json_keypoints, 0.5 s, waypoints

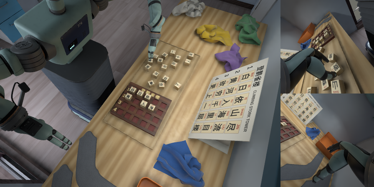R 419 -424 1084, 0 0 -100, 100 -1 0, 81, tips 13 -10 103, 18 89 104, 3 90 105. L 441 212 828, 1 0 -100, -33 94 0, 23, tips 13 -14 104, 12 -64 105, 6 -37 62. Base. Camera 710 -408 1580, -24 42 -87, 88 48 -1
{"right": {"points": [418.6, -423.8, 1203.8, 368.4, -423.6, 1083.7, 469.0, -424.4, 1083.8], "thumb": [12.7, -10.5, 103.3], "index": [17.8, 89.1, 104.2], "middle": [3.4, 89.7, 105.2]}, "left": {"points": [440.0, 211.4, 947.8, 433.5, 232.0, 827.8, 447.8, 191.3, 827.8], "thumb": [13.0, -14.5, 104.4], "index": [12.3, -63.8, 105.4], "middle": [5.7, -36.5, 61.9]}, "base": [0.0, 0.0, 0.000]}

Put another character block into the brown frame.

{"right": {"points": [418.4, -423.7, 1203.8, 368.3, -423.5, 1083.8, 468.9, -424.3, 1083.9], "thumb": [12.6, -10.3, 103.3], "index": [17.8, 89.0, 104.3], "middle": [3.4, 89.6, 105.3]}, "left": {"points": [439.7, 210.8, 917.1, 433.1, 231.7, 797.1, 447.6, 190.5, 797.1], "thumb": [13.0, -14.6, 104.4], "index": [12.3, -64.5, 105.4], "middle": [5.7, -36.5, 62.1]}, "base": [0.1, -0.1, 0.000]}
